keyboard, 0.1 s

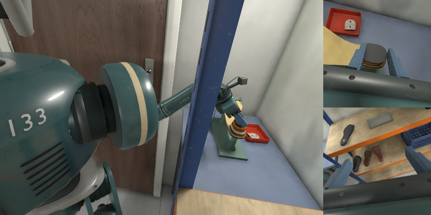R -355 104 -147, 88 43 -20, -25 5 -97, 110. L 335 334 515, 72 69 -8, -13 2 -99, 43. Base. Camera 496, 4 50 86, 100 -7 0

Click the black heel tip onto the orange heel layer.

L> f1 x10
